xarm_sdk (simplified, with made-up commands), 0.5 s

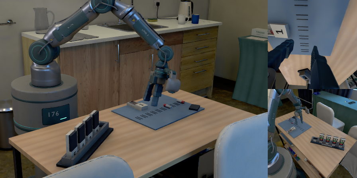R 469 381 81, 2 -24 -97, 100 -4 3, 56. Base. Camera 1773 -577 697, -80 51 -32, 53 84 2
arm.set_servo_cartesian([469.4, 380.6, 80.8, 178.0, 13.7, 87.2])
arm.set_gripper_position(532)
base.move(0.0, 0.0, 0.0)

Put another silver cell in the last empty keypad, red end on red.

arm.set_servo_cartesian([431.4, 503.0, 65.9, 172.4, 2.1, 100.2])
base.move(0.2, -0.1, 0.0)
